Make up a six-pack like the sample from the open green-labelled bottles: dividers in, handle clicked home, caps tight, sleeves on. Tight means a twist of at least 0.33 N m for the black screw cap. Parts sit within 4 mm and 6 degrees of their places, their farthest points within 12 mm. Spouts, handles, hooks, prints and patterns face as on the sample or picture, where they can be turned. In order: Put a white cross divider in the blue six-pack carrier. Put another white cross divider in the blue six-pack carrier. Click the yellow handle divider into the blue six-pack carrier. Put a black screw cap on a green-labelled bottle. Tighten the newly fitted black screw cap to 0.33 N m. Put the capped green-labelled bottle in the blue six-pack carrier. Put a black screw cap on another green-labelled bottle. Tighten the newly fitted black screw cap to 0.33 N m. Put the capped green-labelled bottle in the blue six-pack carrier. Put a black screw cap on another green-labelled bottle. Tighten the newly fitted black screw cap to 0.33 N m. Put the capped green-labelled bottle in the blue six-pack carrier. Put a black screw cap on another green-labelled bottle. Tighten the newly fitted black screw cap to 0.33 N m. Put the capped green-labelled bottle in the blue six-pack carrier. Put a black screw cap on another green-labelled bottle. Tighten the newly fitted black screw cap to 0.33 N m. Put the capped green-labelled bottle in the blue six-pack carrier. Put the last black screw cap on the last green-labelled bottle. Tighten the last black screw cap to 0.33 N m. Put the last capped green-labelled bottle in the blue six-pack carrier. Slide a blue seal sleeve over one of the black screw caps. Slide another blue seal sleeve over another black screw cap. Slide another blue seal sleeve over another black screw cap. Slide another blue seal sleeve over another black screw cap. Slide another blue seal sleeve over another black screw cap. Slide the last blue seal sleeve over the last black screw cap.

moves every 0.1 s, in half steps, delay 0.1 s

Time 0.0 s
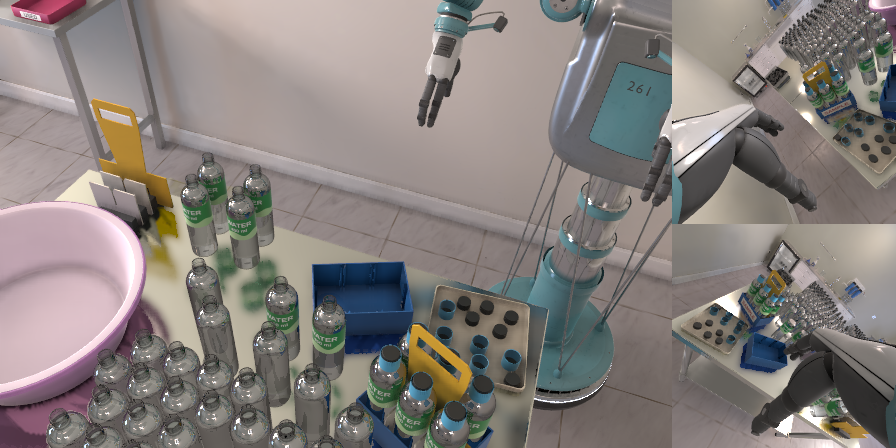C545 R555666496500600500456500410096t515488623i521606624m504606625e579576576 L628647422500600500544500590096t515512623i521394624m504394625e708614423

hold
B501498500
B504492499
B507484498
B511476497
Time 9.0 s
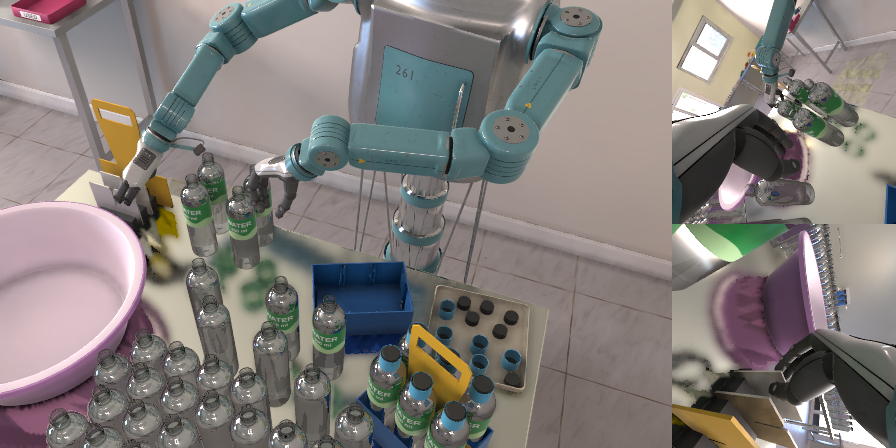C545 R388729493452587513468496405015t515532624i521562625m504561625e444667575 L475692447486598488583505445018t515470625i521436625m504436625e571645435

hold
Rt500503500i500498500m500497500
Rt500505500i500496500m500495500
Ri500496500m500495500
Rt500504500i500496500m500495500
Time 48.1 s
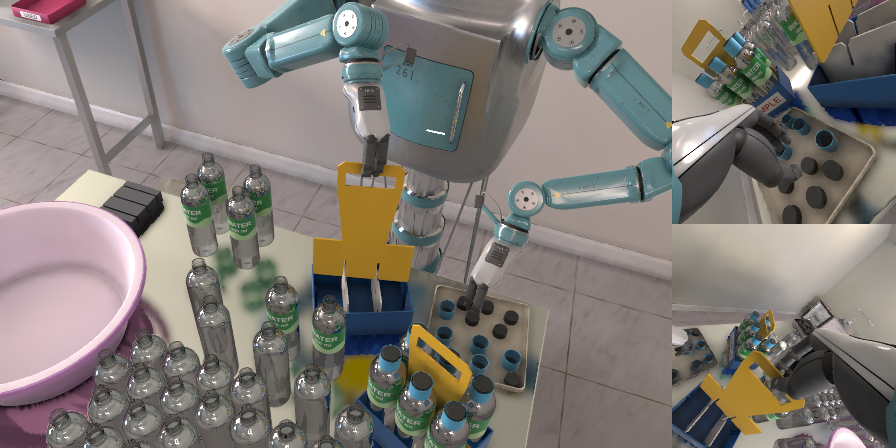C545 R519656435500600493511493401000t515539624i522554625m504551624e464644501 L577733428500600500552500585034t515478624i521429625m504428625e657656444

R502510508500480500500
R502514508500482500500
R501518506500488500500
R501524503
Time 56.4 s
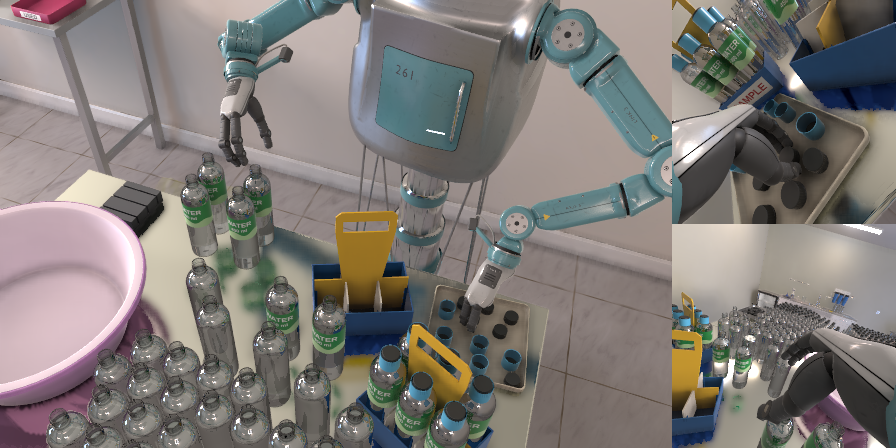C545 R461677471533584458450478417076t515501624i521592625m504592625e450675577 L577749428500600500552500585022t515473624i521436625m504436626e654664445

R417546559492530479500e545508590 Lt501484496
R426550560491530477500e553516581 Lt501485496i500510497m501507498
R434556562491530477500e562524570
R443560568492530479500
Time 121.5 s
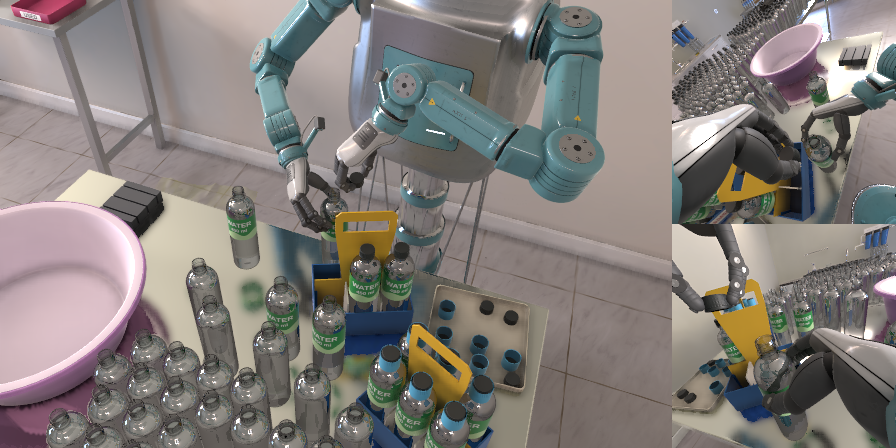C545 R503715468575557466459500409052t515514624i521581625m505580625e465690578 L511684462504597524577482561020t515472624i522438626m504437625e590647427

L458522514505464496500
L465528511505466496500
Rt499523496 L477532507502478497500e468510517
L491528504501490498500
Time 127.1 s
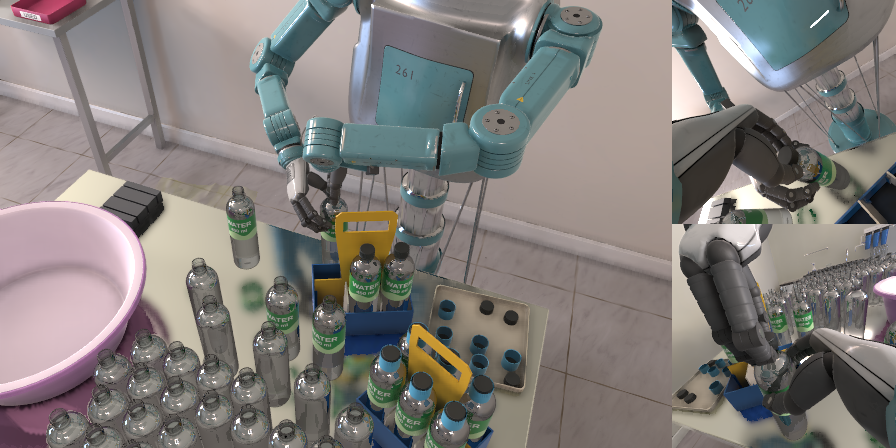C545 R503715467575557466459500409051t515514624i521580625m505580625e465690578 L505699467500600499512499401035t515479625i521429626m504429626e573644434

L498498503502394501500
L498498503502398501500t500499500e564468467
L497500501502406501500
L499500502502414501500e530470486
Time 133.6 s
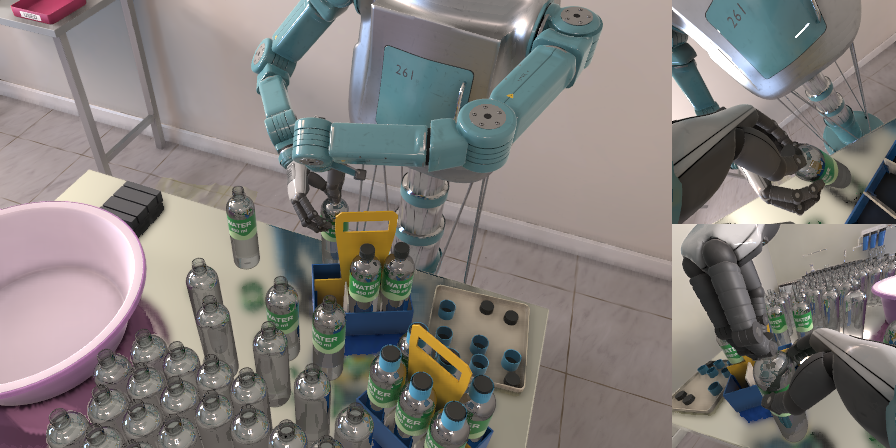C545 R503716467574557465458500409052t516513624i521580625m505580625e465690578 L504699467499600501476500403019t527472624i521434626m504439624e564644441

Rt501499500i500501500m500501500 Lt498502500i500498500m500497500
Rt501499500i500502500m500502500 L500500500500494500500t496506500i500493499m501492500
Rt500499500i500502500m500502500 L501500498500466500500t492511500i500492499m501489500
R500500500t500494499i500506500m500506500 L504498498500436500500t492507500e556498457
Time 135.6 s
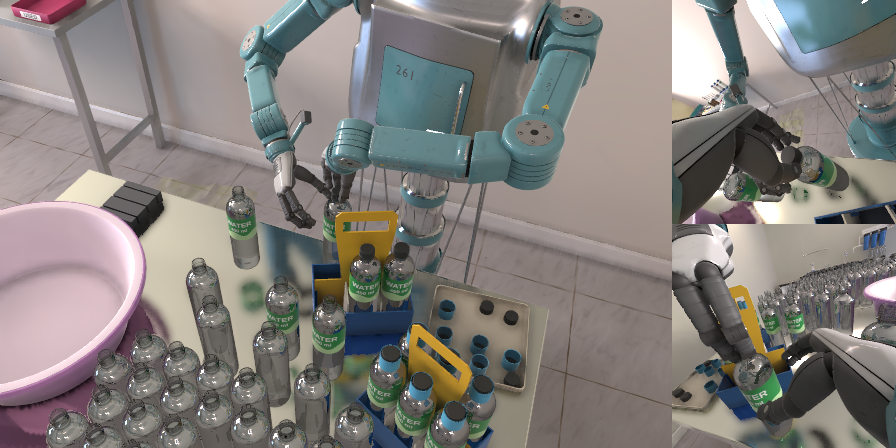C545 R492713474575557466459500409077t515501624i521593625m505592625e454677585 L506698467499600500532500405029t515475624i521432625m504430625e580644430

R429452564 Li500504500m500505500
R426454560 Lt500496500i500505500m500505500
R418462547 Lt500495500i500501500m500505500
R407472534 Lt500494498i500503499m500501499
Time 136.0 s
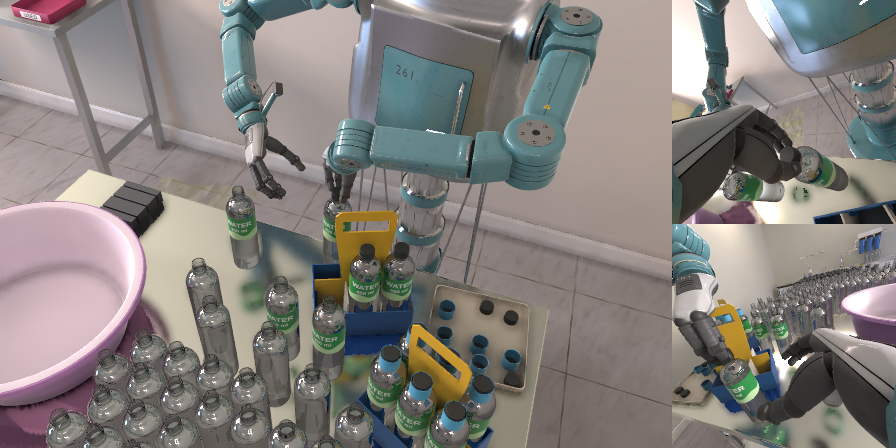C545 R476703486574558466459500409077t515501624i521593625m505592625e446656595 L507698467499600500532500405024t515474625i521435626m504435626e581644430

R400486515 Lt501486496i500508497m500503498
R398500497500498500500 Lt502479493i499514496m500506497
R404518472 Lt502478493i499514495m500507497
R416532453 Lm500507497
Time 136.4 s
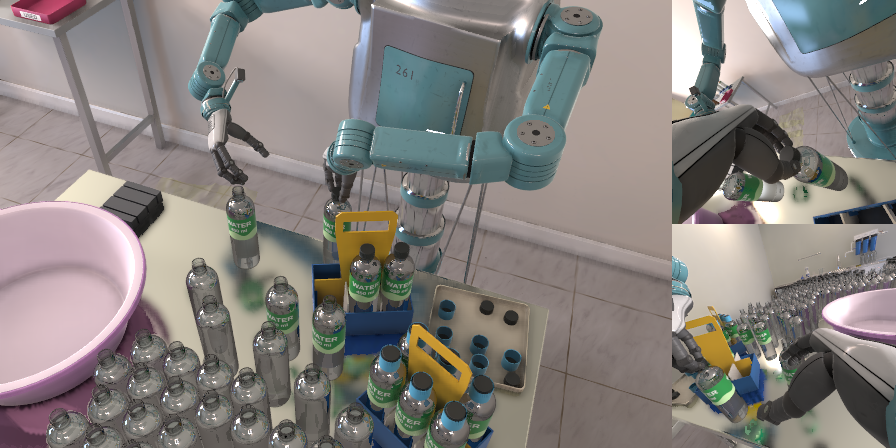C545 R455701488575558467459500409077t515501624i521593625m505592625e448662592 L507698467500600500532500405021t516471624i521436625m504435625e581644430

R435542442 L498496499
R452544441 L498492499t501485496i500509498m500505499
R470534455 L498482499500498500500
R482520472 L497470498500494500500t501483495i499511497
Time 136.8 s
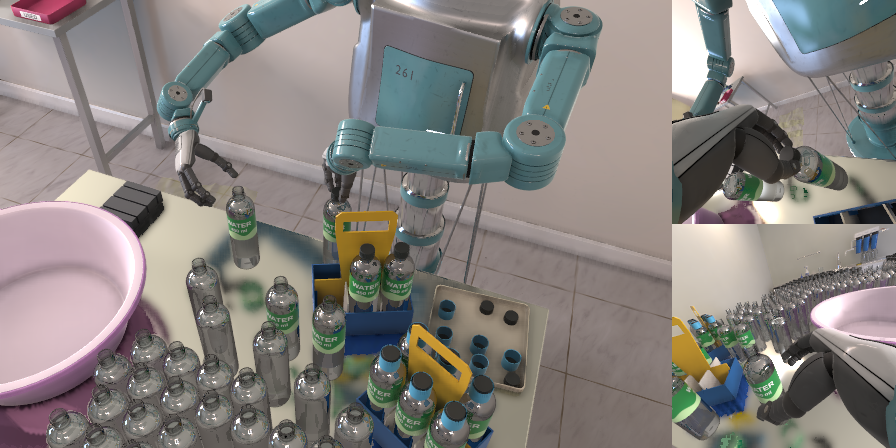C545 R442710477575557467460500408077t515501624i521593625m505592625e448673576 L507698467500600500532500405021t515471624i521436625m504435625e581643430

R491510487 L493456493500486500500t501481494i499513496m501507497
L485442486500478500500t502479493i499514495m501508497e507464493
L477430473500472500500e502454494
L470426462500470500500e498452496
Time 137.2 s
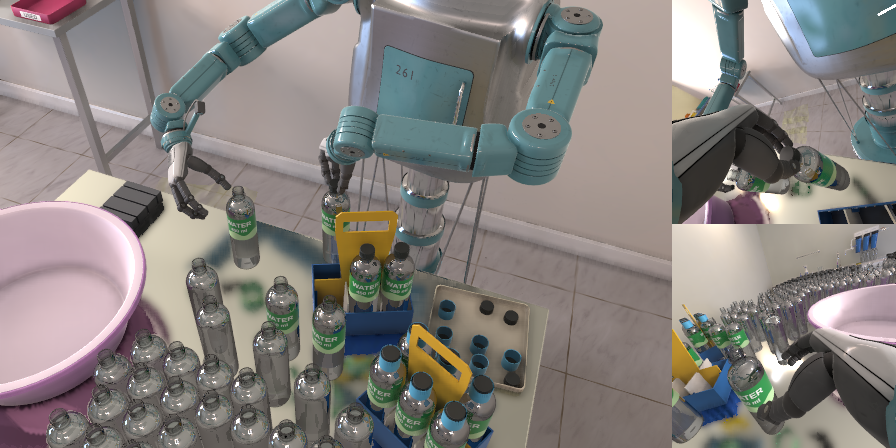C545 R440712474575558467460500409077t515501624i521593625m505592625e448674574 L504688464500600500543500410020t515471624i521436625m504435625e581636429

L465428447500472500500e494462501
L464432437500474500500e485464505
L467444425500478500500e488470507
L473456416500480500500e483476508
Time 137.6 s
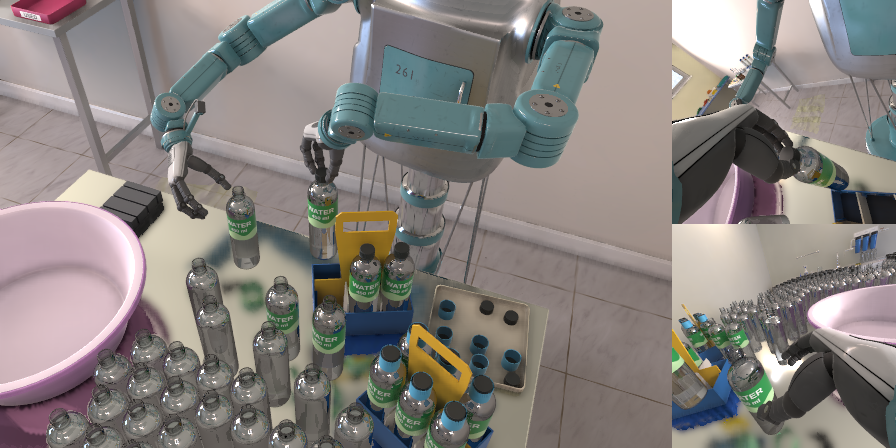C545 R440712474575558467459500409077t515501624i521593625m505592625e448674574 L497674452500600500560500420020t515471624i521436625m504435625e579629429

L482468413500482500500e483484508
L492478416499484502500e490490505
L505490425499486502500e498494499
L515496439498488499500e509496496
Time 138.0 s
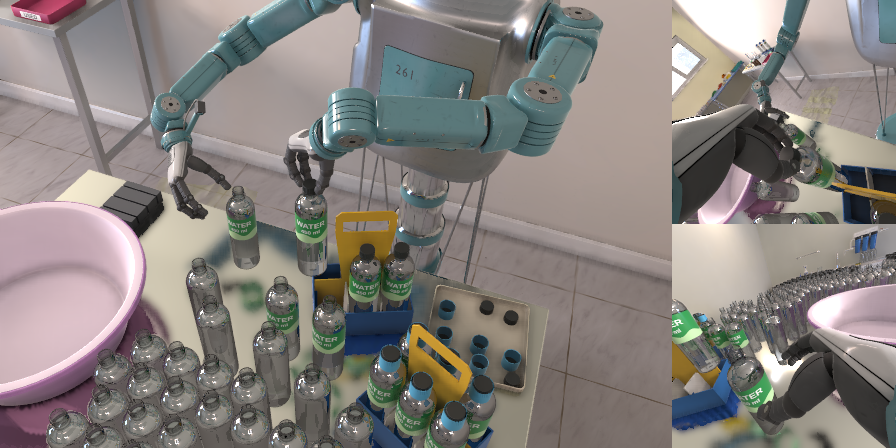C545 R440712474575558467459500409077t515501624i521593625m505592625e448674574 L494668434500600500570501429020t515471624i521436625m504435625e577627431

L525502454498490499500e521500490
L530502467e532502487
L531504482e532504487
L527502491e528502489
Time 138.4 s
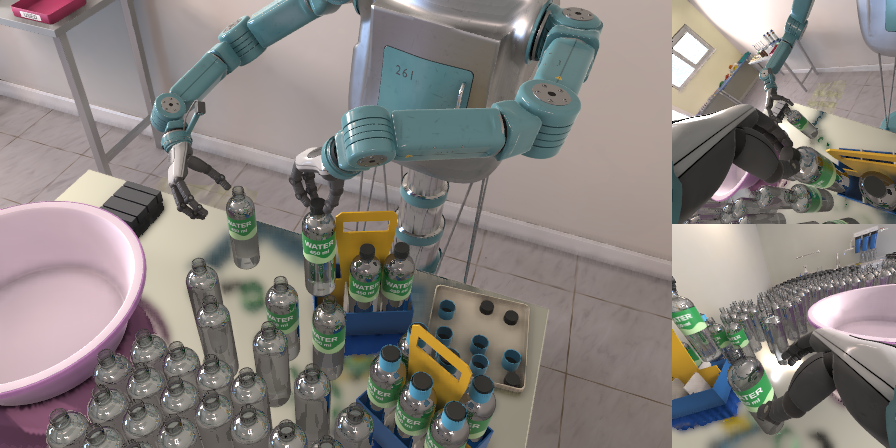C545 R440712474575558467459500409077t515501624i521593625m505592625e448674574 L499669425500600500574500433020t515471624i521436625m504435625e582627428

L518504497e517502492
L510500499
hold
hold
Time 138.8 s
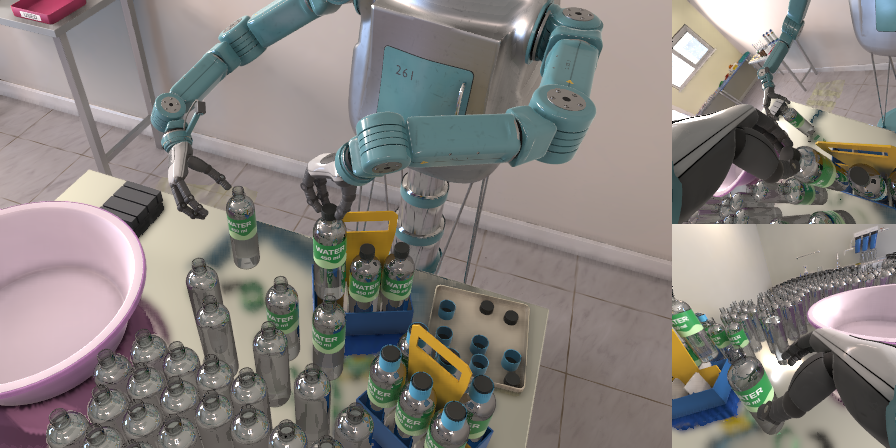C545 R440712474575558467459500409077t515501624i521593625m505592625e448674574 L503670424500600500574500433020t515471624i521436625m504435625e585628427

hold
hold
hold
hold
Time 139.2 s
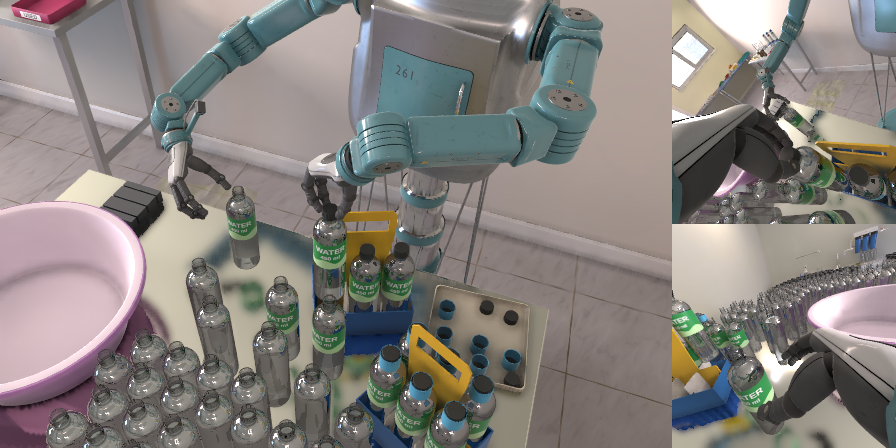C545 R440712474575558467459500409077t515501624i521593625m505592625e448674574 L502670424500600500574500433020t515471624i521436625m504435625e585628427

hold
hold
hold
hold
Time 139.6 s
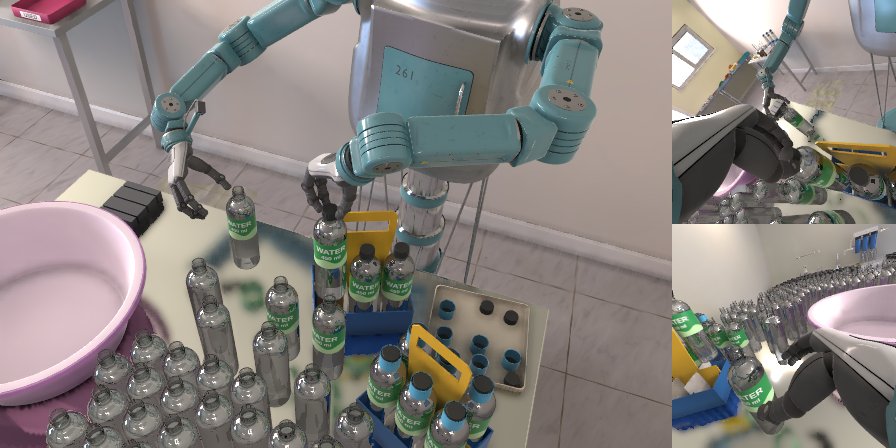C545 R440712474575558467459500409077t515501624i521593625m505592625e448674574 L502670424500600500574500433020t515471624i521436625m504435625e585628427

hold
hold
hold
hold
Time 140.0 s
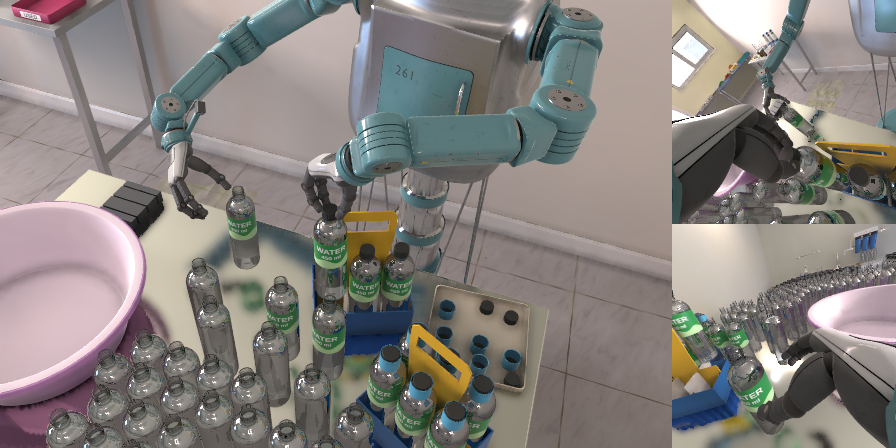C545 R440712474575558467459500409077t515501624i521593625m505592625e448674574 L502670424500600500574500433020t515471624i521436625m504435625e585628427

Lt504479493
hold
R503500499 L501498503500498500500
R512504496 L501504503
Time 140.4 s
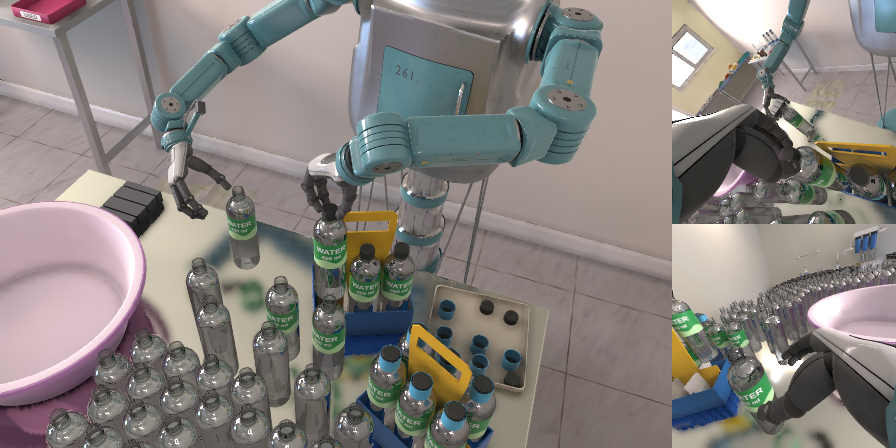C545 R440712474575558467459500409077t515501624i521593625m505592625e448674574 L502670424500600500574500433020t516471624i521436625m504435625e585628427

R524508492 L502512504500496500500
R536510485 L502516504
R542512482 L502520504
R542512482498500499500 L501524503500498500500
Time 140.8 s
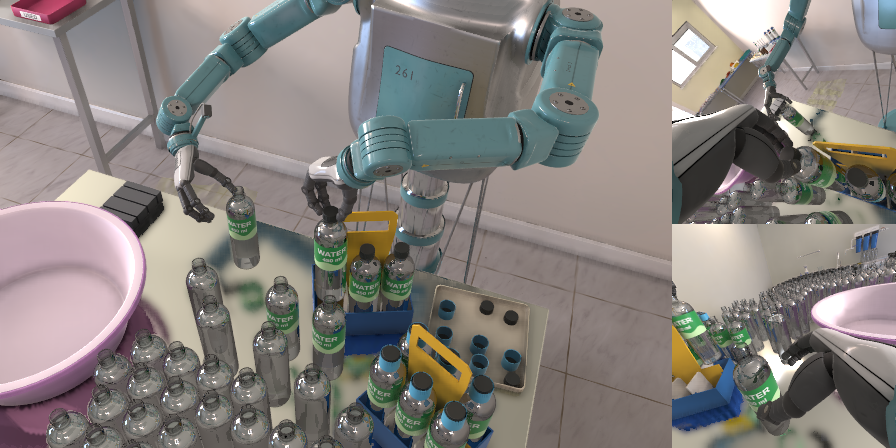C545 R446713472575558467459500409077t515501624i521593625m505592625e450676574 L503673425500600500575500434020t517471624i521436625m504435625e586630426

R539510484 L500528504
R530508486 L500530504
R521504492t500507500i500495500m500495500 L501534503t501479493
R509502496i500494500 L502544501
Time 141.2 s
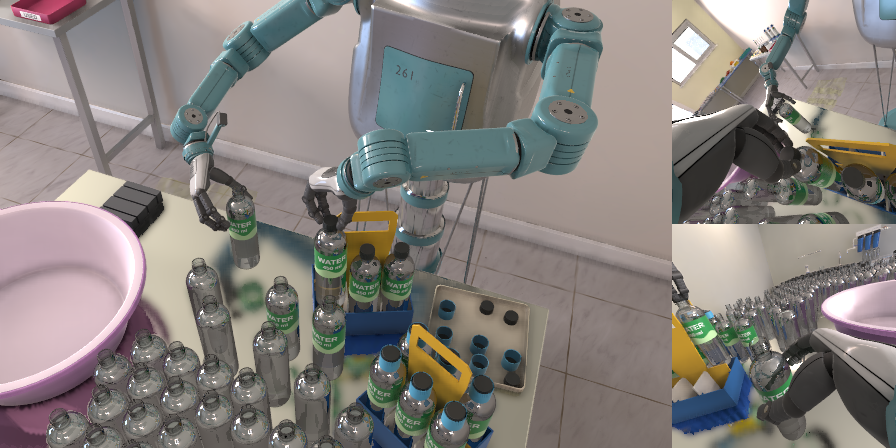C545 R453715468575557466459500409076t515501624i521593625m505592625e451678574 L503680426500600500576500435020t517471624i521436625m504435625e587634426

R503502499t500507500i500494500m500495500 L503550499e502522501
Rt500503500i500498500m500499500 L504554500e502522501
Rt500509500i500495500m500497500 L503548502e503522502
Rt500501500i500499500m499500500 L503536502e502518501
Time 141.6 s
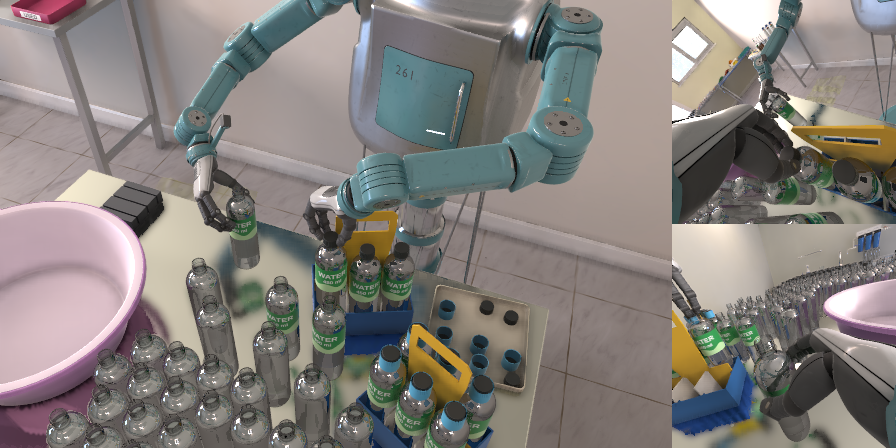C545 R454716468575557466459500409063t515509624i521586625m505587625e451678573 L503691426500600500576500435020t516471624i521436625m504435625e587639427

Ri500499500m500498500 L502522501
L500516500
L500514500t501487497i499508498m500505498
Rm500499500 Lt500498500i500501500m500501500
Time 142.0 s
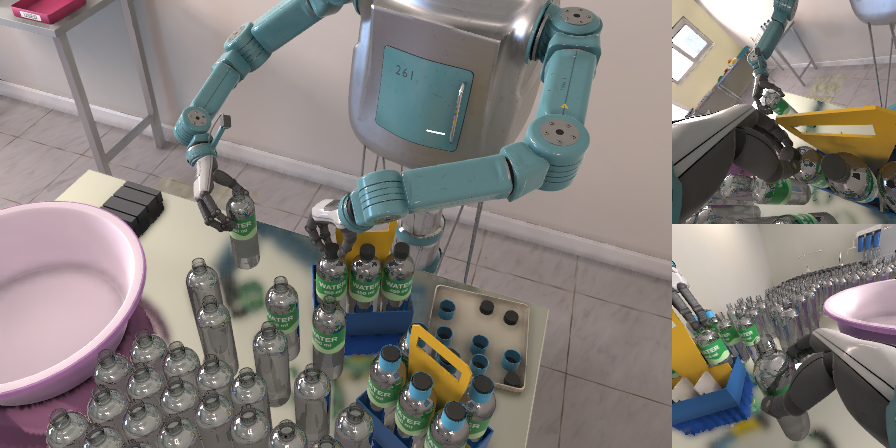C545 R454716468575557466459500409060t515510624i521585625m504585625e451678573 L504697426500600500576500435020t516471624i521436625m504435625e587642427

Lt500501500i500499500m500499500
Lt500501500i500498500m500498500
Lt500501500i500498500m500498500
Lt500502500i500498500m500497500
